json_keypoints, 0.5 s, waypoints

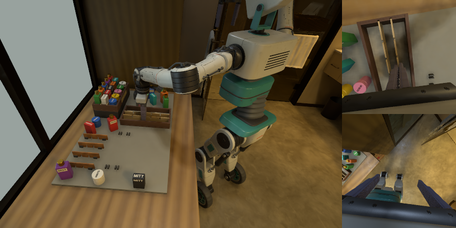R 362 -87 442, 0 0 -100, 0 -100 0, 128. L 231 548 40, 1 0 -100, -81 59 -1, 3. Base. Camera -470 880 664, 64 -47 -61, -55 -83 6
{"right": {"points": [362.4, -87.3, 562.0, 362.3, -13.2, 442.0, 362.3, -161.2, 441.9]}, "left": {"points": [230.0, 549.0, 160.4, 222.0, 555.2, 40.3, 240.8, 541.5, 40.6]}, "base": [0.0, 0.0, 0.000]}

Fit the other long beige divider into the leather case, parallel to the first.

{"right": {"points": [362.4, -87.1, 561.9, 362.3, -13.0, 442.0, 362.3, -161.0, 441.9]}, "left": {"points": [229.6, 548.7, 159.9, 215.7, 559.8, 39.7, 246.4, 537.2, 40.1]}, "base": [0.0, -0.1, 0.000]}
